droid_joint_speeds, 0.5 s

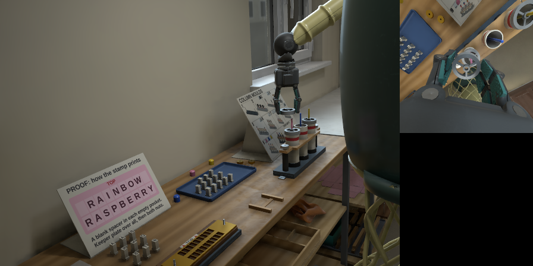R joints 121 52 39 117 97 59 -84, 642 -297 245, 0 1 -100, -66 -75 0, 56. Torso joints 803. Camera -252 756 558, 78 -56 -27, -60 -79 -8

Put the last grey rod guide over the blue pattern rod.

[0.06, 0.21, -0.09, -0.11, -0.01, 0.06, -0.60, 0.59, 0.000]
